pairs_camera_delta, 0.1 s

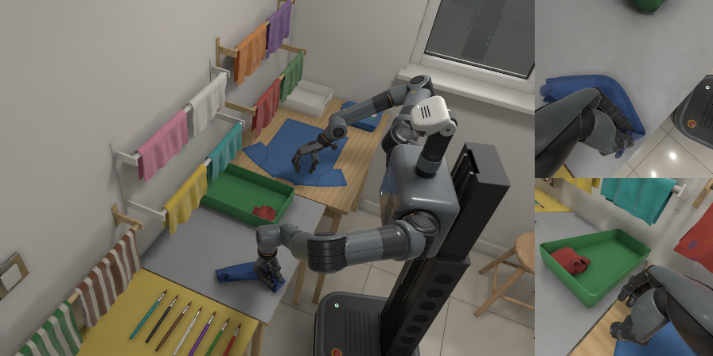R 155 -35 1841, -10 88 47, -99 -15 8, 35, tips 17 21 123, 26 73 125, 6 73 125, -15 73 121. L 33 354 1553, 47 84 27, 66 -13 -74, 0, tips 16 -36 125, 24 -52 125, 6 -52 125, -13 -49 121. Base. Camera 1346, 7 -73 -68

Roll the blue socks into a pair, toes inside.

R: position x=-1 y=+0 z=+0 grip=+1 thumb thumb_x=+0 thumb_y=+0 thumb_z=+0 index index_x=+0 index_y=+0 index_z=+0 middle middle_x=+0 middle_y=-1 middle_z=+0 ring ring_x=+0 ring_y=-1 ring_z=+0 | L: position x=+0 y=-1 z=+0 rotation rx=+4.6 ry=-3.9 rz=+4.6 thumb thumb_x=+1 thumb_y=-4 thumb_z=-1 index index_x=+0 index_y=-2 index_z=-1 middle middle_x=+0 middle_y=-2 middle_z=-1 ring ring_x=-1 ring_y=-6 ring_z=+0 | base forward=+0 left=+0 turn_left=+0.0
